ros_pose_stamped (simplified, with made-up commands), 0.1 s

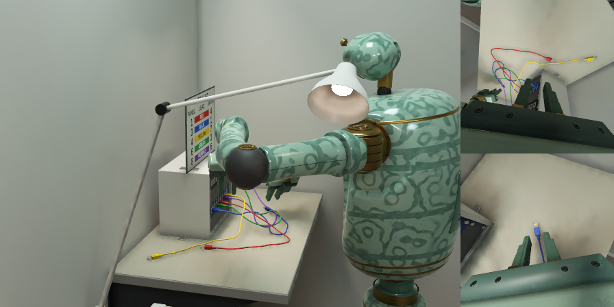R 486 -242 882, 46 -35 -82, -59 -81 1, 26. L 447 184 1031, 26 -38 -89, 83 56 0, 25. Base. Camera -279 1590 1534, 44 -86 -24, -89 -46 0
right_pose: {position: {x: 0.4864, y: -0.2417, z: 0.8820}, orientation: {x: 0.907, y: -0.293, z: 0.288, w: 0.098}}
right_gripper: {position: 0.0258}
left_pose: {position: {x: 0.4475, y: 0.1837, z: 1.0313}, orientation: {x: 0.453, y: 0.859, z: -0.111, w: 0.210}}
left_gripper: {position: 0.0255}
base: {forward: 0.0000, left: 0.0000, turn_left: 0.000}

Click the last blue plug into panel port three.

right_pose: {position: {x: 0.4868, y: -0.2424, z: 0.8794}, orientation: {x: 0.907, y: -0.292, z: 0.288, w: 0.097}}
left_pose: {position: {x: 0.4477, y: 0.1837, z: 1.0313}, orientation: {x: 0.453, y: 0.859, z: -0.111, w: 0.210}}
base: {forward: 0.0001, left: 0.0001, turn_left: 0.000}
